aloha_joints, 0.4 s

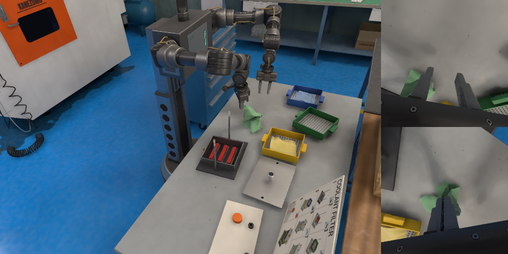R joints 102 18 -116 117 -59 0 -32, 439 -107 144, 0 11 -99, -62 78 9, 2. L joints 93 25 -108 105 -59 1 101, 496 108 126, 0 -25 -97, 93 36 -9, 40. Torso joints 797. Base. Camera 874 -1262 1041, -43 63 -64, 86 50 -9
[1.620, 0.434, -1.882, 1.837, -1.033, 0.009, 1.770, 0.36, 1.781, 0.315, -2.023, 2.049, -1.030, -0.006, -0.550, 0.02, 0.797, 0.000, 0.000, 0.000]

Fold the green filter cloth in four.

[1.559, 0.575, -1.845, 1.914, -0.888, 0.007, 1.563, 0.36, 1.869, 0.390, -1.956, 2.089, -1.006, 0.090, -0.780, 0.00, 0.797, 0.000, 0.000, 0.000]
